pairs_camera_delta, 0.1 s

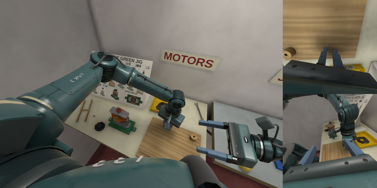R 204 140 366, -87 -5 50, 41 -63 66, 92. L 137 173 574, -1 73 69, -76 -45 46, 19. Base. Head 24 44. Camera 555, 0 -72 -69

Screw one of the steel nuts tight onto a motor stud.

R: position x=+0 y=+1 z=+0 rotation rx=-0.1 ry=+0.0 rz=+0.0 | L: position x=-1 y=+1 z=+2 rotation rx=+0.1 ry=+0.2 rz=-0.2 | base forward=+0 left=+0 turn_left=+0.0 | head pan=+0.0 tilt=-0.1
